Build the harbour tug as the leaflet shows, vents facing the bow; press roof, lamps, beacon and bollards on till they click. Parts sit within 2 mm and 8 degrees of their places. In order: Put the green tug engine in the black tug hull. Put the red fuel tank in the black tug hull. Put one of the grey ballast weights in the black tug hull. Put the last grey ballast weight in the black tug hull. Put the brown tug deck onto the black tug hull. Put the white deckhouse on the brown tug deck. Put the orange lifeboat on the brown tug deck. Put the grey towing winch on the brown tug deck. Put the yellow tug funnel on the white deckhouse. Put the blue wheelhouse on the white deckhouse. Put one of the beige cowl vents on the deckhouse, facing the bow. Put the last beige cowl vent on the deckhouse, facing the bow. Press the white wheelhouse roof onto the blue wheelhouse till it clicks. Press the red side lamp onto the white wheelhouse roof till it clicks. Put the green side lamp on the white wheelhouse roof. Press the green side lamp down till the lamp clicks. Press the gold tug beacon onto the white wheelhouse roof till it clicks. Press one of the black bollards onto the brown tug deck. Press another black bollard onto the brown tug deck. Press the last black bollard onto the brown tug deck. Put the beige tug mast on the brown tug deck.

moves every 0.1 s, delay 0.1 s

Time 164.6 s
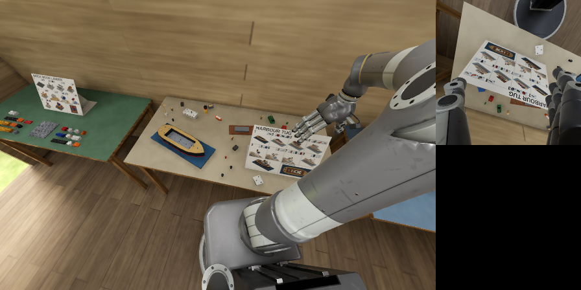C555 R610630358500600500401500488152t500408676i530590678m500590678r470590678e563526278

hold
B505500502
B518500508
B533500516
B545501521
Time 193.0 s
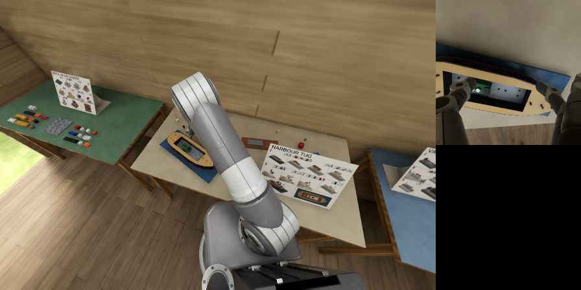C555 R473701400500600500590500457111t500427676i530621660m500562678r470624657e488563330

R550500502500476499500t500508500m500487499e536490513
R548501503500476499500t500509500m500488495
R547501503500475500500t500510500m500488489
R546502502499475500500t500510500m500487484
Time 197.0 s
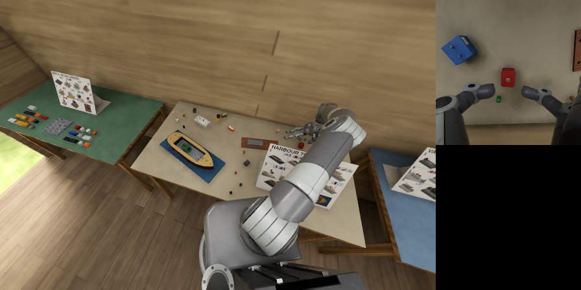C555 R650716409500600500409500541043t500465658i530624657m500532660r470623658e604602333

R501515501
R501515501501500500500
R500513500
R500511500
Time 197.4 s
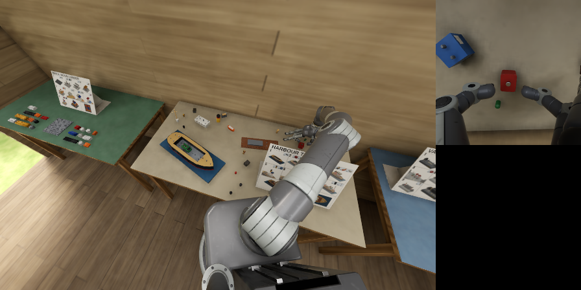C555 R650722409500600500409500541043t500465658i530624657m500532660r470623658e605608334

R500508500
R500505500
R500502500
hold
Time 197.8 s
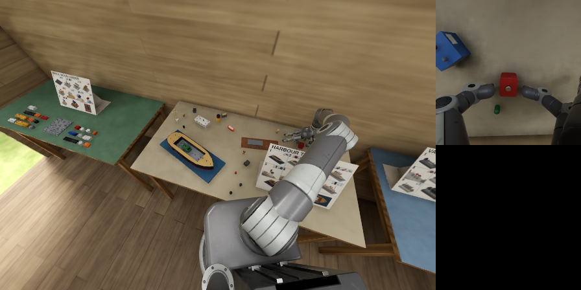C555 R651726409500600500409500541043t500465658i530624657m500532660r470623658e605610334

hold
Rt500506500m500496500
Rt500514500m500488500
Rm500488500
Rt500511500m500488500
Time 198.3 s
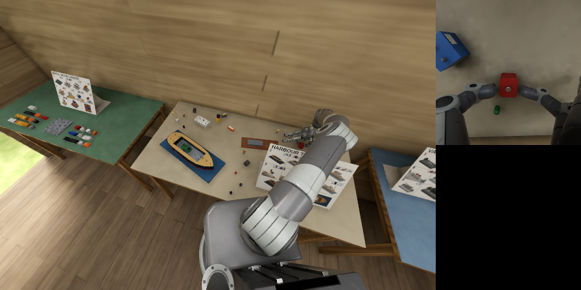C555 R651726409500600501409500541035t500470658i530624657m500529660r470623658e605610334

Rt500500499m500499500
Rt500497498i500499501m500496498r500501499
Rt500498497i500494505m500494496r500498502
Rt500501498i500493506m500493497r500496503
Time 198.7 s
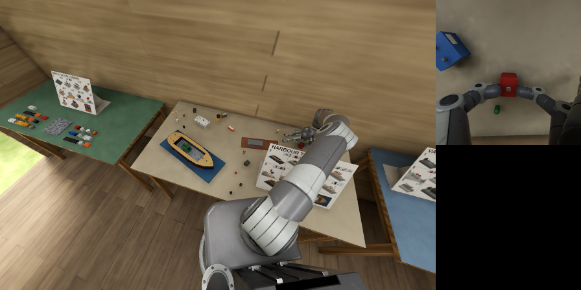C555 R651726409500600501409500541024t500475659i530624657m500523661r470623659e605610334

Rt500503499i500492506m500495499r500496503
Rt500504499i500492506r500497503
R500497500t500505498i500492506m500495498r500499501
R500494500t500506498i500492505m500493498r500499501
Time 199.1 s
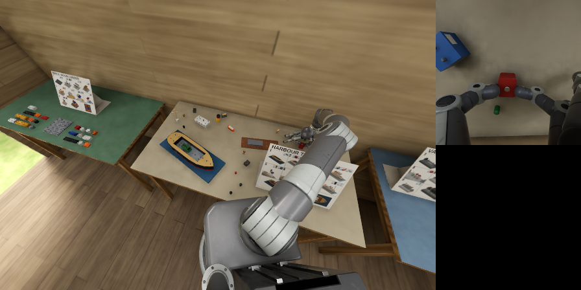C555 R651726409500600501409500541024t500473658i530616664m500521660r470615665e605610334

R500490500i500492505m500492497r500497502
R500487500i500492505m500491496r500496503
R500485500t500507497i500492505m500489495r500496503
R500485500i500492504r500495504
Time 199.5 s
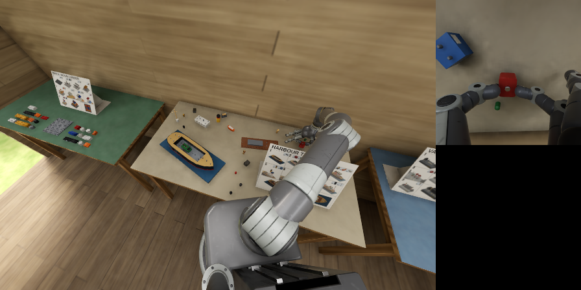C555 R651722409500600501409500541024t500474658i530606670m500521660r470613667e605607334

R500486500
R500488499i500495502
R500493500i500496502
hold
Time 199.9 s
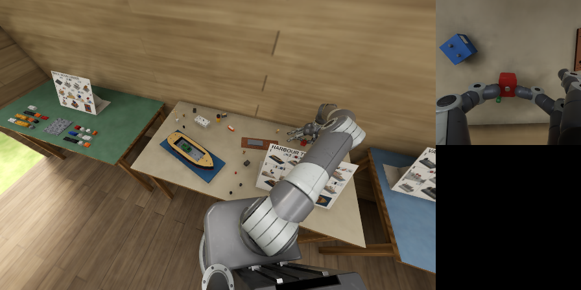C555 R651716409500600501409500541023t500474658i530598675m500521660r470608670e605602333

hold
hold
R493496500
R486493501
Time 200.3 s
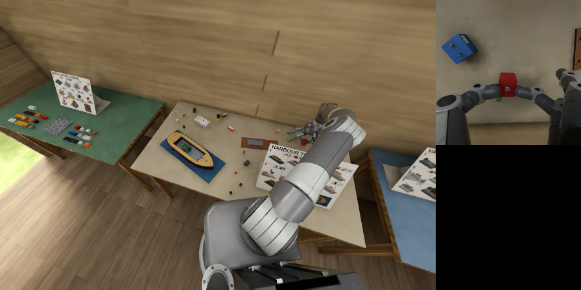C555 R651715409500600501409500541023t500474658i530595676m500521660r470608670e604602333

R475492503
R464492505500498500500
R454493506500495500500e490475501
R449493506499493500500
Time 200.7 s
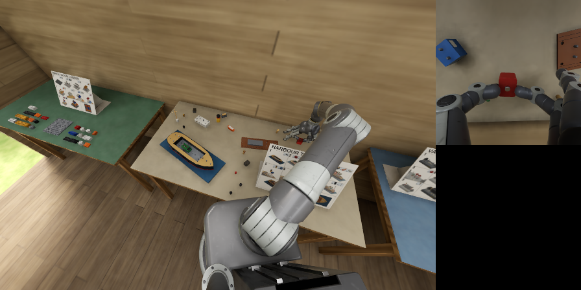C555 R640713410500600501408500540023t500474658i530595676m500521660r470608670e602594333

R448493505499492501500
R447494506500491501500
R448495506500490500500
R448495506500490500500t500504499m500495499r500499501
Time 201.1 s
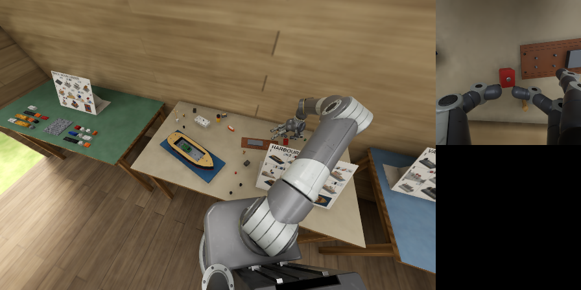C555 R617710413500600500404500528011t500478656i530595676m500513657r470608670e595584335

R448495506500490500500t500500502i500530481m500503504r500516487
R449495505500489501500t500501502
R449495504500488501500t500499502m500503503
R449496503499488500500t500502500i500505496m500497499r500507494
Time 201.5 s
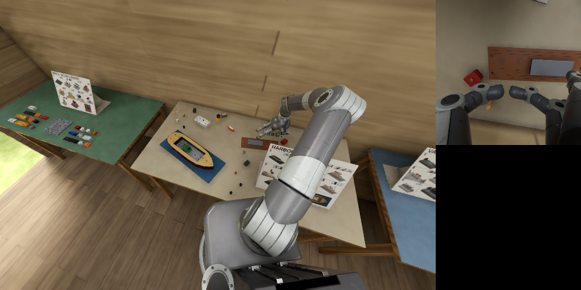C555 R594708415500600501401500512008t500481657i530617664m500512659r470616664e587577338

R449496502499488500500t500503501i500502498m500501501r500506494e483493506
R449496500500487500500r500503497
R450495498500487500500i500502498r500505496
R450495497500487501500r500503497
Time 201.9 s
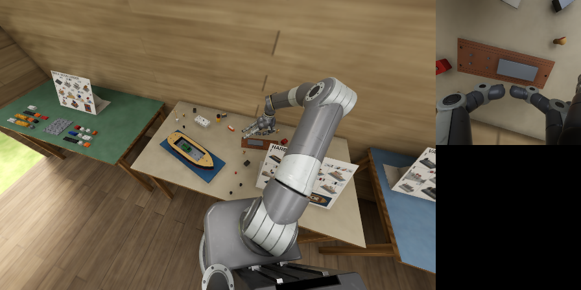C555 R572706416500600500400500493007t500483658i530623658m500513660r470619662e578573341

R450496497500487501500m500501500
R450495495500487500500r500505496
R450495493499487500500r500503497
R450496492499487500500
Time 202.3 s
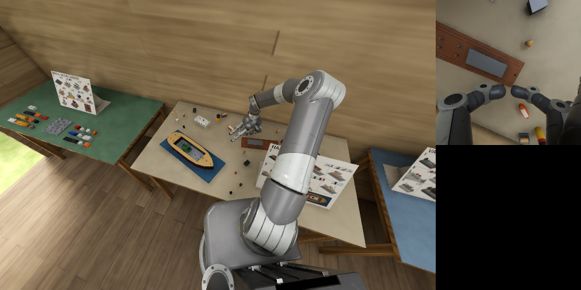C555 R549704414500600501404500473007t500484658i530625657m500514660r470619662e569569343

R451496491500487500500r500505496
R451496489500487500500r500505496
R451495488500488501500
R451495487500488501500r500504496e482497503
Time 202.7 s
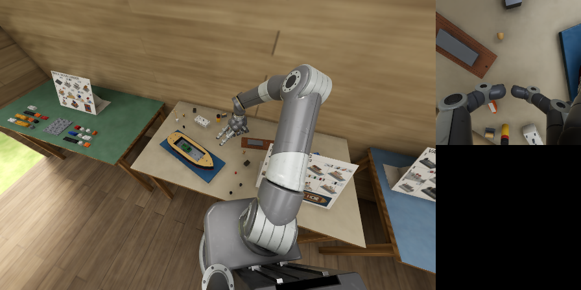C555 R528702410500600500411501454007t500484658i530625657m500515660r470621661e559566345

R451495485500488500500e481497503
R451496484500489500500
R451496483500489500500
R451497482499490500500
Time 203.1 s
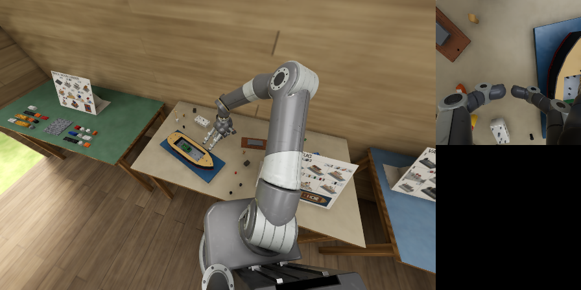C555 R506700404500600501421500439007t500484658i530625657m500515660r470624657e550564346

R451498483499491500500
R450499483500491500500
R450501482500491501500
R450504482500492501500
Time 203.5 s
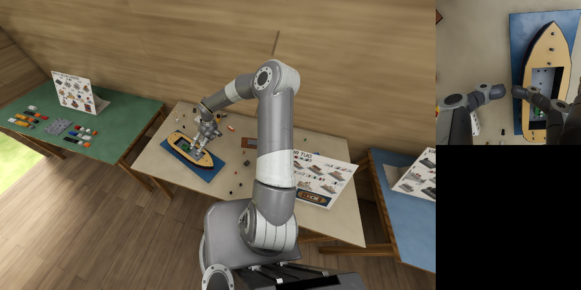C555 R484699396501600500431500428007t500484658i530625657m500515660r470625657e538564347

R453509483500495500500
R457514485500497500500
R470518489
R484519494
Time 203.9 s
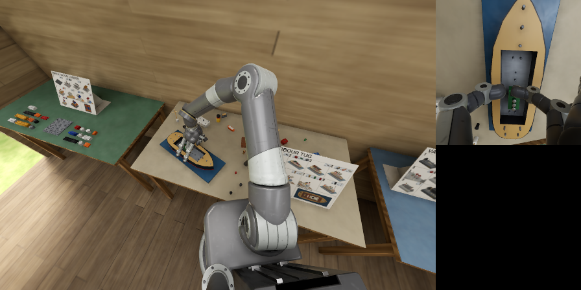C555 R463703389500600500437500422007t500484658i530625657m500515660r470625657e525568349

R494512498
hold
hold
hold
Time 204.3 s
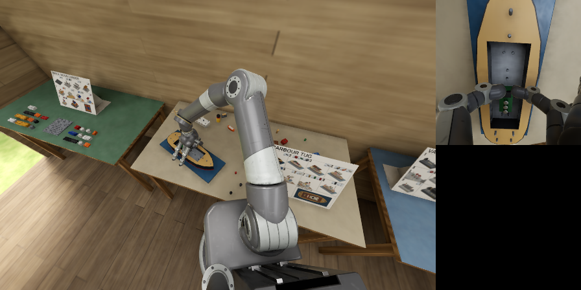C555 R458708387500600500437500422007t500484658i530625657m500515660r470625657e521572350

R506496501t500496500m500504500
R513492502t500487501m500512500
R525491505500502500500t500482501m500517500e520491498
R536492507500506500500m500514500e526490497
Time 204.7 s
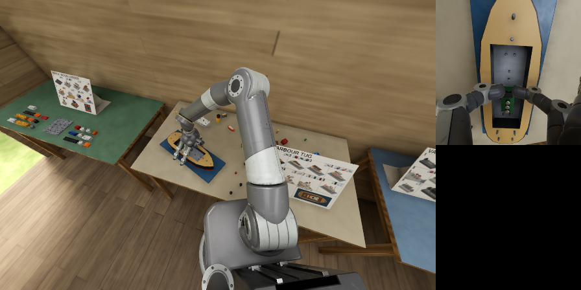C555 R461706388500600500437500422015t500480658i530625657m500518660r470625657e523570350

R546495509500511500500e530489495
R552497509500515500500
R554498510499518500500
R554498511500519500500t500499499
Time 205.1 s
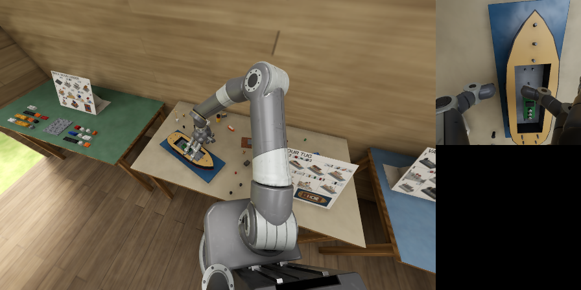C555 R480704391500600500426500433042t500466659i530625657m500532660r470625657e535565348

R554500510500521500500
R552500509500522500500
R551501509499523500500
R550502510499523500500
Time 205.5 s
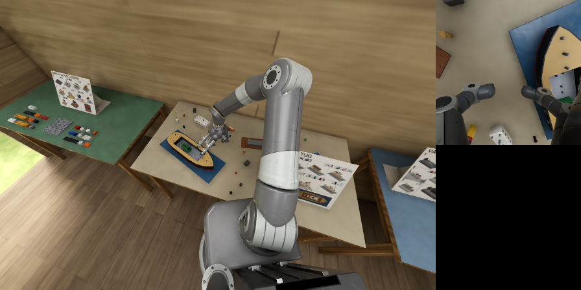C555 R504704396500600500409500459043t500465658i530625657m500532660r470625657e547562345

R549502510500524499500
R549501509500524499500
R549501509500524500500
R549502509500525500500
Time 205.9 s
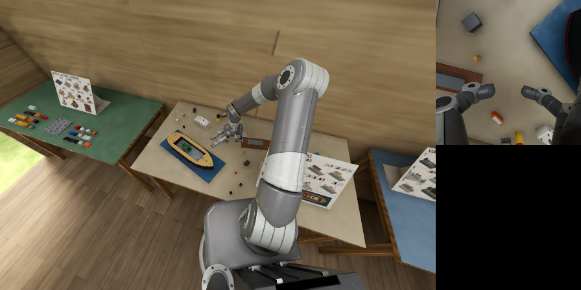C555 R526704400500600500400500495043t500465658i530625657m500532660r470625657e556561342

R548502509500525499500
R547502509500524499500
R548502509500524500500e521507497
R550503509500524500500
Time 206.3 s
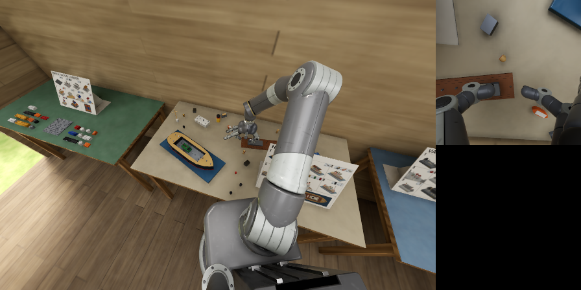C555 R547705404500600500406500533043t500465658i530625657m500532660r470625657e564562341

R549503510500524500500
R548503510501524500500
R550504509500523499500
R552504509500522499500
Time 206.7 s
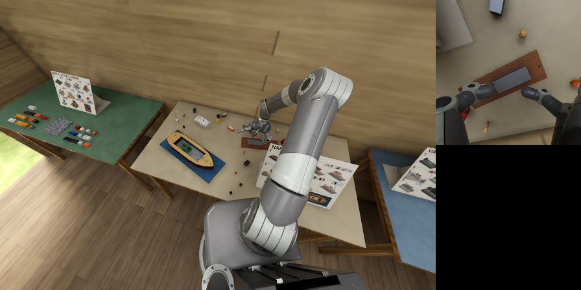C555 R569706408499600500424500566043t500465658i530625657m500532660r470625657e572566340

R552504510501521500500
R553505510501520500500
R554506510500519500500
R556507511500517499500
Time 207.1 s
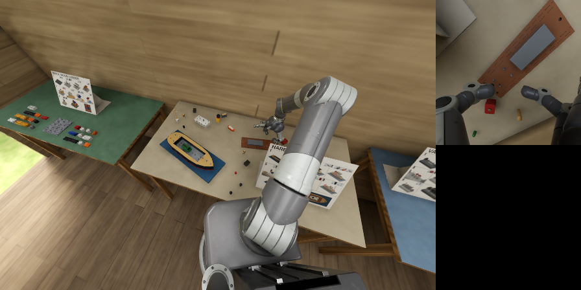C555 R592708413499600500450500587043t500465658i530625657m500532660r470625657e580573340

R553509511500513499500
R549510509501508500500
R536512506501504500500
R524512504
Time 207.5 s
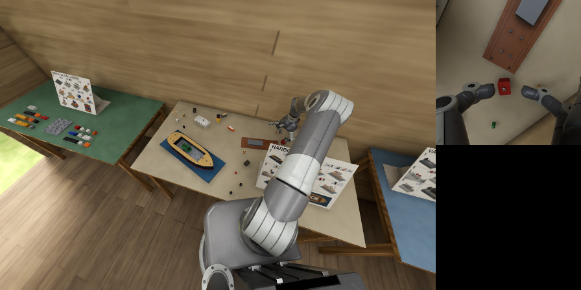C555 R615712417499600500469500595043t500465658i530625657m500532660r470625657e587586342

R511508503
hold
hold
hold
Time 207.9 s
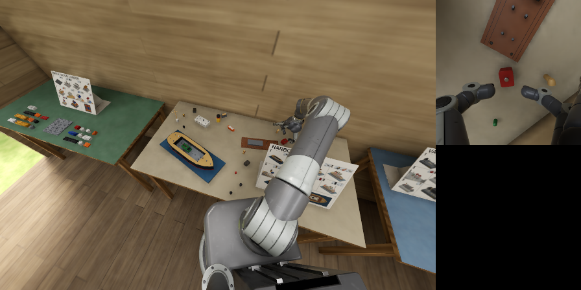C555 R622716418499600500470500595043t500465658i530625657m500532660r470625657e590592343

R499498500500504500500t500498501m500503501
R500497500500508500500
R500496500500514500500
R500496500500521500500m500501500
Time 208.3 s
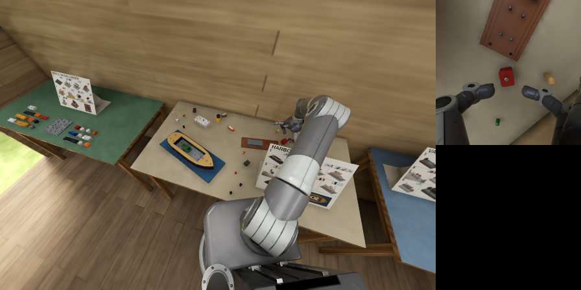C555 R622715418500600500476500597046t500464658i530625657m500534661r470625657e589591343

R500496500500527500500t500499500e497496501
R500496499500532500500e497496501
R501497498500535500500
R501498498500536500500
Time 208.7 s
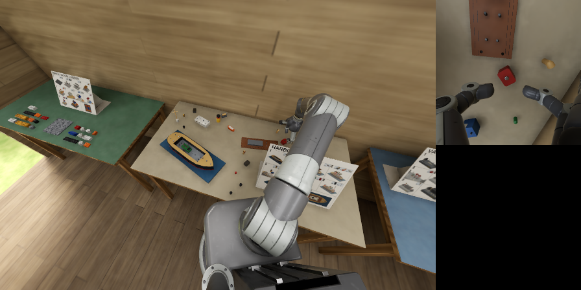C555 R622714418500600500516500599048t500463659i530625657m500535661r470625657e588590343

R500500499500536500500
R500503498500535500500
R500505499500532500500
R501504499500529500500
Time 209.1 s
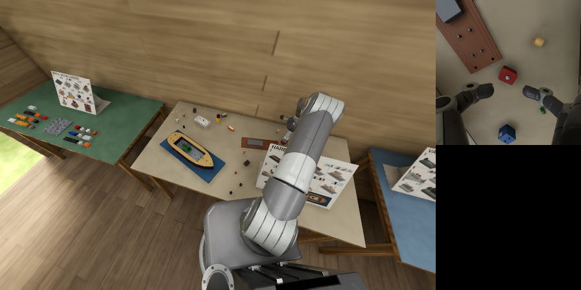C555 R622714417500600500566500575048t500463659i530625657m500535661r470625657e584589345

R501504500500522500500
R500504500500515500500
R500503500500508500500
hold
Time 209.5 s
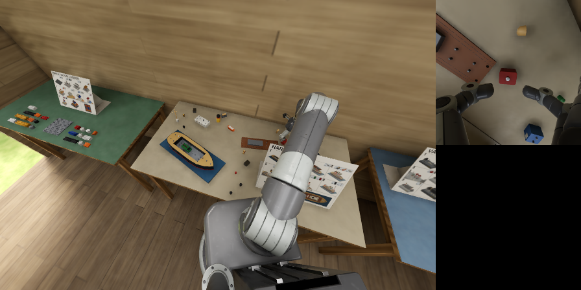C555 R622716417499600500588500548048t500463659i530625657m500535661r470625657e582590347

hold
hold
R499506500500499499500
R499513500
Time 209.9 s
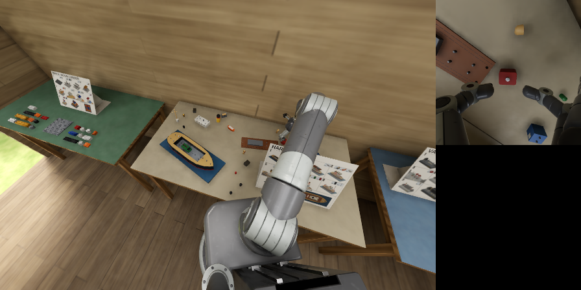C555 R623716418500600500589500546048t500463659i530625657m500535661r470625657e582590347

R499516499500499500500
R499515500500499500500
R500513500
R500511500
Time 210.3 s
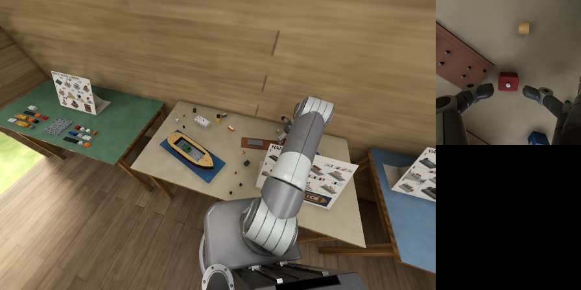C555 R622723417500600500588500547048t500463659i530625657m500535661r470625657e582594348

R500508500
R500506500
R500503500
hold
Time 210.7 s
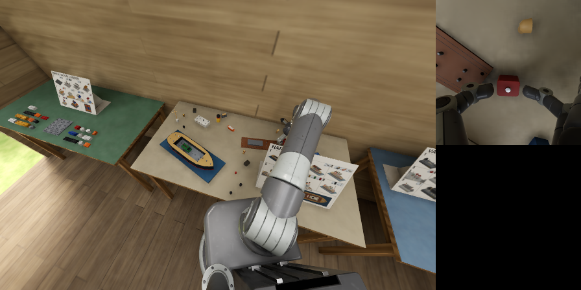C555 R622726417500600500588500547048t500463659i530625657m500535661r470625657e582598349

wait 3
Rt500508499m500492499
Rt500512499m500488499
hold
Rt500511500m500489500
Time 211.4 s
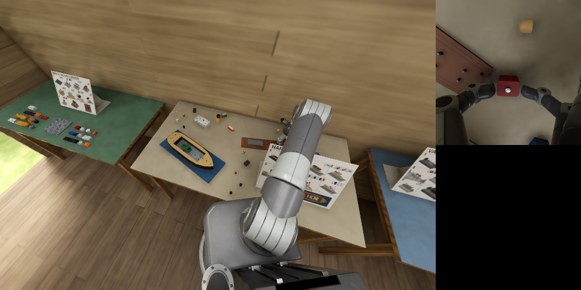C555 R622726417500600500588500547038t500468658i530625657m500529661r470625657e582598349

Rt500500499i500498501m500497498r500499501
Rt500500498i500494505m500495496r500495505
Ri500493506r500493506
Rt500503498m500494497r500493506
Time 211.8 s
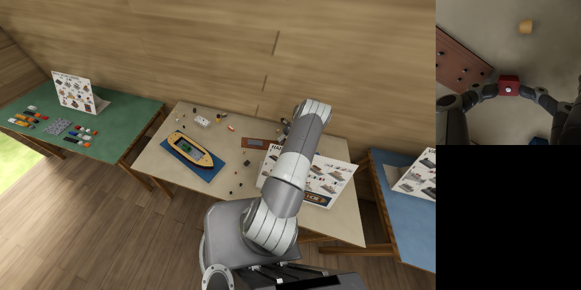C555 R622726417500600500588500547033t500471658i530622658m500527661r470624658e582597349

Rt500504499i500493505m500495499
Ri500493505m500495499r500495504
R500497500t500505499i500492505m500494499r500495504
R500494500i500493505m500493498r500495504
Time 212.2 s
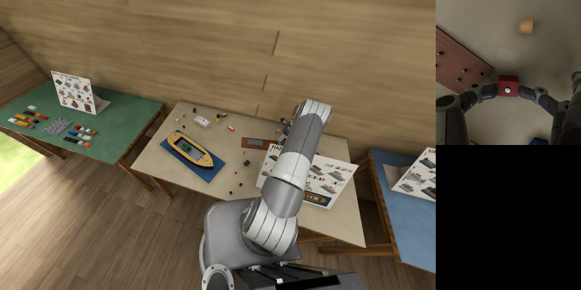C555 R622726417500600500588500547032t500471658i530614665m500527660r470617664e583598349

R500490500t500505498i500493505m500492497r500496503
R499487500t500506497i500493504m500491496
R499485500t500507497i500493504m500490496
R500484500i500494503r500497502
